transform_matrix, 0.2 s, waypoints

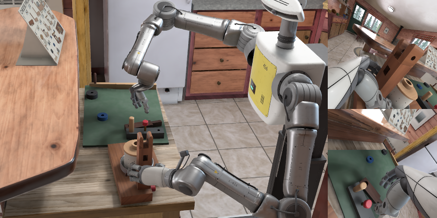R 559 -193 148, -22 2 -98, 37 -93 -10, 52, tips 13 17 134, 25 84 135, 7 85 135, -12 85 132. L 598 191 136, 5 -90 -42, -100 -5 -1, 72, tips 11 -7 134, 25 -95 135, 6 -95 135, -12 -96 131. Base. Camera 812 1472 1163, -18 -84 -52, -98 18 5
right matrix: 0.906 0.366 -0.215 0.559 0.378 -0.925 0.020 -0.193 -0.192 -0.100 -0.976 0.148; gripper: 0.052; thumb: 0.013 0.017 0.134; index: 0.025 0.084 0.135; middle: 0.007 0.085 0.135; ring: -0.012 0.085 0.132
left matrix: 0.009 -0.999 0.047 0.598 -0.424 -0.046 -0.904 0.191 0.906 -0.012 -0.424 0.136; gripper: 0.072; thumb: 0.011 -0.007 0.134; index: 0.025 -0.095 0.135; middle: 0.006 -0.095 0.135; ring: -0.012 -0.096 0.131
base: 0.000 0.000 0.000

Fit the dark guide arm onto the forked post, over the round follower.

right matrix: 0.939 0.233 -0.254 0.549 0.251 -0.967 0.041 -0.229 -0.236 -0.103 -0.966 0.112; thumb: 0.013 0.016 0.133
left matrix: 0.010 -0.999 0.047 0.598 -0.424 -0.046 -0.905 0.191 0.906 -0.011 -0.424 0.136; thumb: 0.012 -0.007 0.133; index: 0.025 -0.095 0.136
